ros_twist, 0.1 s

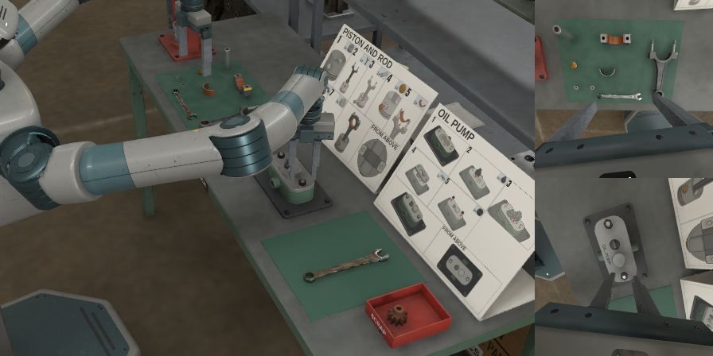R 665 -337 891, 0 0 -100, 83 -55 0, 40. L 660 196 954, 0 0 -100, 0 -100 0, 128. Base. Camera -193 -1442 1958, 45 65 -61, 84 -55 2

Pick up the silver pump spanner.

right_twist: {linear: {x: -0.030, y: -0.090, z: 0.003}, angular: {x: 0.01, y: -0.01, z: 0.81}}
right_gripper: {position: 0.050}
left_twist: {linear: {x: 0.000, y: 0.004, z: -0.001}, angular: {x: 0.00, y: 0.00, z: 0.00}}
left_gripper: {position: 0.128}
cmd_vel: {linear: {x: 0.000, y: 0.000}, angular: {z: 0.00}}
